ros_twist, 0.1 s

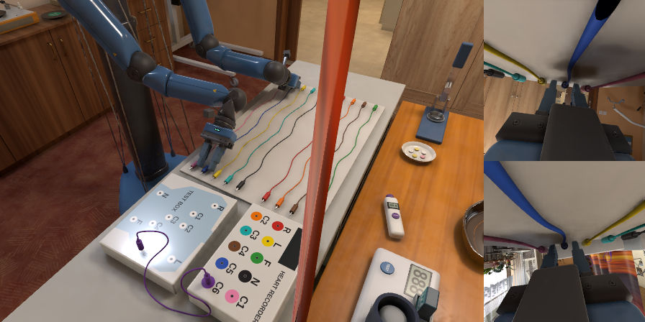R 585 -128 27, 25 -78 -57, 95 30 0, 31. L 449 456 27, -18 80 -57, -97 -22 0, 31. Base. Camera 1186 -549 677, -55 52 -66, 70 72 -1

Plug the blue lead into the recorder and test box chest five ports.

right_twist: {linear: {x: 0.000, y: 0.000, z: 0.000}, angular: {x: 0.00, y: 0.00, z: 0.00}}
right_gripper: {position: 0.000}
left_twist: {linear: {x: 0.000, y: 0.000, z: 0.000}, angular: {x: 0.00, y: 0.00, z: 0.00}}
left_gripper: {position: 0.000}
cmd_vel: {linear: {x: 0.000, y: 0.000}, angular: {z: 0.00}}
